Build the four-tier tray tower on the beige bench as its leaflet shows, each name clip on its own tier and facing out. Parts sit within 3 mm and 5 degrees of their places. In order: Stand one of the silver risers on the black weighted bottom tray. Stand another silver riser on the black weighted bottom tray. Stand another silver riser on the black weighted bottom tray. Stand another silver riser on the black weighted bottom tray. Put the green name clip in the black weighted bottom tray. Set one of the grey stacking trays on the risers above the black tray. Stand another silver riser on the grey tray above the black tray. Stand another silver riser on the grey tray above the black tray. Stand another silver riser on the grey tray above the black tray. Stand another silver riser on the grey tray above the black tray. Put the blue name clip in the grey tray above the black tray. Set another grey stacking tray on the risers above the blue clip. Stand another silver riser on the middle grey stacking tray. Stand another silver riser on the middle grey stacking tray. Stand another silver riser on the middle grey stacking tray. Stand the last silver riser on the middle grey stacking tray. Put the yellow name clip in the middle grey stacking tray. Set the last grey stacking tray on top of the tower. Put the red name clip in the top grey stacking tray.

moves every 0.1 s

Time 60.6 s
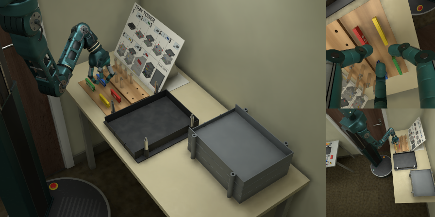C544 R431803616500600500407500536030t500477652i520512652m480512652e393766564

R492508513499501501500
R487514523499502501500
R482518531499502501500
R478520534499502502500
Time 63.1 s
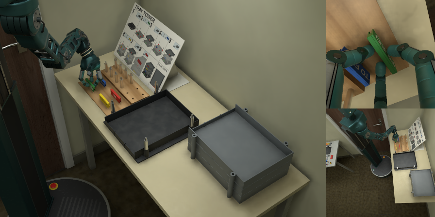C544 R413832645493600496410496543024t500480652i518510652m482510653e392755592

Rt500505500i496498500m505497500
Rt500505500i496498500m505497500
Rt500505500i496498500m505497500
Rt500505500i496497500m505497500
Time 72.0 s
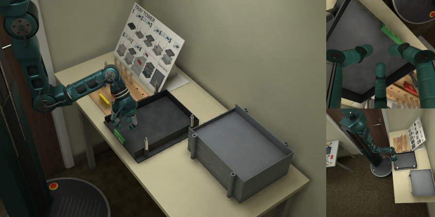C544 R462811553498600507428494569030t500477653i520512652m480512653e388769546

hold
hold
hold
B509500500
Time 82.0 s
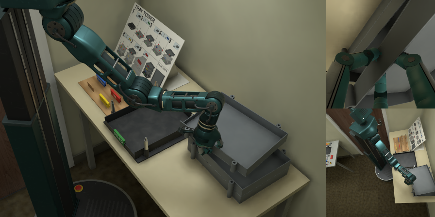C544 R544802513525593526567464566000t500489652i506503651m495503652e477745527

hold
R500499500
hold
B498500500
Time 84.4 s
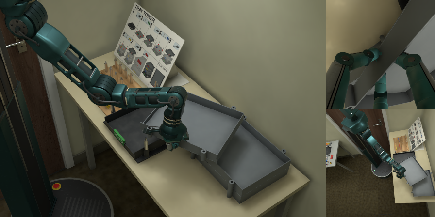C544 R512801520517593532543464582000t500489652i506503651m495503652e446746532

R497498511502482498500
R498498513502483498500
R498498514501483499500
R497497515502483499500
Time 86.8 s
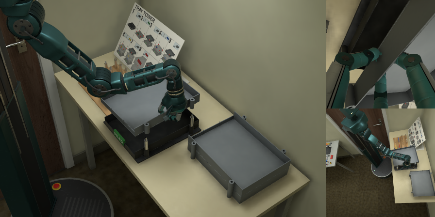C544 R504801556478593529443464574000t500489652i506503651m495503652e441751548

R499507497501503502500
R499507497501503502500
R499507499
R499507500502501501500
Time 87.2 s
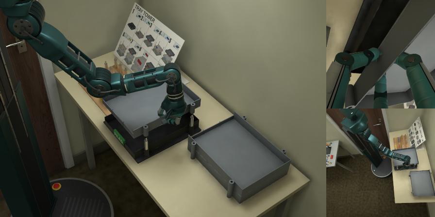C544 R504805555479593529447464576000t500489652i506503651m495503652e441752548

R500506500
R500503500
R500500500
hold
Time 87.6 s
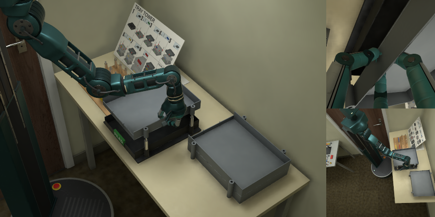C544 R504807555479593529447464577000t500489652i506503651m495503652e441752548

hold
R499499499
R498500499
R499501499503500500500
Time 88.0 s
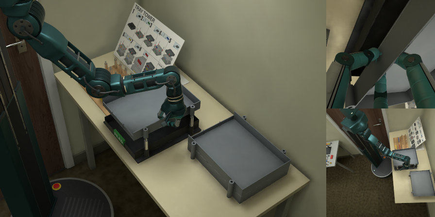C544 R504808555479593529447464577000t500489652i506503651m495503652e441752548

R499501499
R499501499502500501500
R500501500
hold
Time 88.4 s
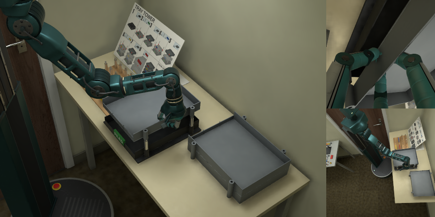C544 R504809555479593530447464576000t500489652i506503651m495503652e440752547

hold
hold
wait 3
R499498500
hold
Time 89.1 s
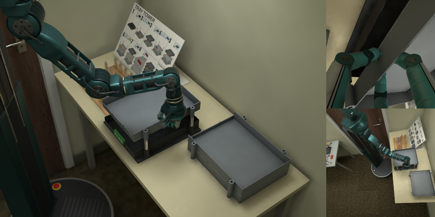C544 R504809555480593530446464576000t500489652i506503651m495503652e440752548

hold
hold
R499499499
R500501499
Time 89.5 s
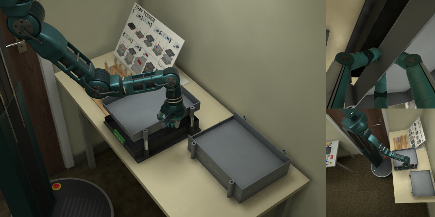C544 R504809555480593530446464576000t500489652i506503651m495503652e440753547

R500503500
R500503500
R499503500
R499502500
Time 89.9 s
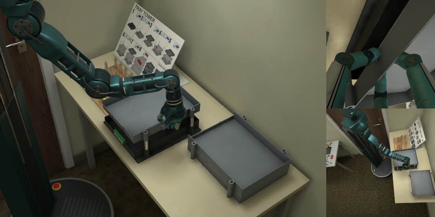C544 R504811555480593530446464576000t500489652i506503651m495503652e440753547

R499501500
hold
hold
R500501500500500500500t500528481i469482471m531482470
Rt500514491i485491487m516491486
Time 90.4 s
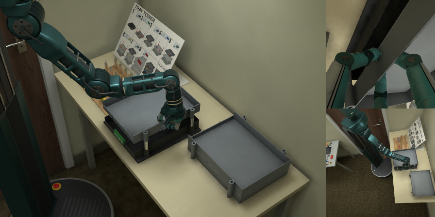C544 R504812555480594529446465577000t500489652i506503651m495503652e440753548

Rt500496498i505503498m495503498
Rt500489500i513508501m487508501
Rt500489501i515508502m485509502
Rt500491502i513507503m487507502
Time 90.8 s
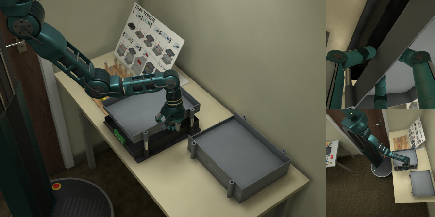C544 R504812555480593530446464576021t500480652i516509651m485509652e440753548

Rt500498501i504502501m496503501
R499499500
Ri498499500m502499500
Rt500501500
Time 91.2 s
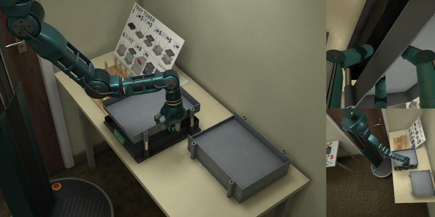C544 R503812555480593530446464576028t500478653i519511652m481511652e440753547

hold
hold
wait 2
R500490500
R500479500
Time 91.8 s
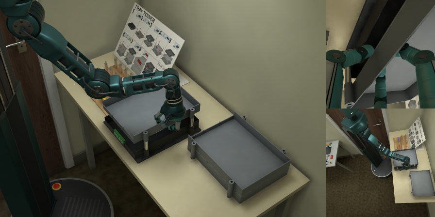C544 R503809555480593530446464576027t500478653i519511652m481511652e440753547

R499468503499497499500
R497462508498492498500
R492466523496483495500
R486474538495476492500
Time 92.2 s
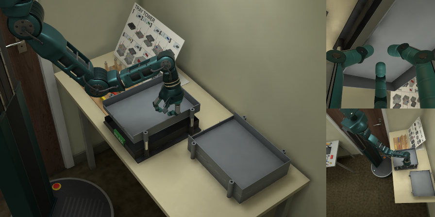C544 R501794561481596522431471567027t500478653i519511652m481511652e439753551

R481485547495474492500
R479492550496475494500
R479497550497476495500
R479500550499477495500
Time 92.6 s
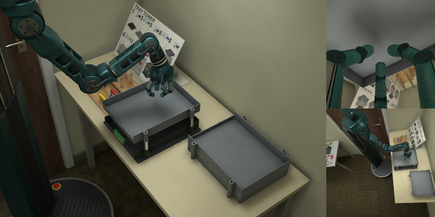C544 R492791583485598510409483537027t500478653i519511652m481511652e430757560

R479501549499478496500
R478502549499478496500
R478504549500479496500
R478507549500479496500
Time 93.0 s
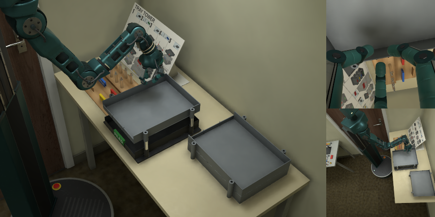C544 R483792604490599504401489506027t500478653i519511652m481511652e423759567

R478510547500479496500
R478513546500479497500
R478517545500479497500
R479521544501479497500
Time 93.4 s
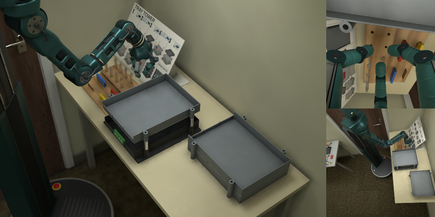C544 R473799625494600500404494473027t500478653i519511652m481511652e417759573

R479524542501480498500
R480526541501480498500
R481526539501480497500
R482525536502482497500
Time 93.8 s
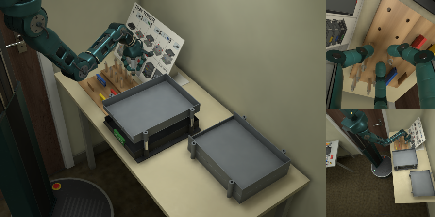C544 R464810642498600499416498445027t500478653i519511652m481511652e414758578

R486519527502487498500
R491512517501491499500
R496506509501495499500
hold
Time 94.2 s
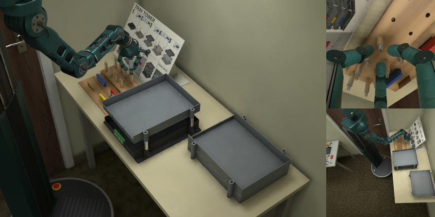C544 R461815649500600499423500436027t500478653i519511652m481511652e413757582

hold
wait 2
R500500500
hold
R501501500
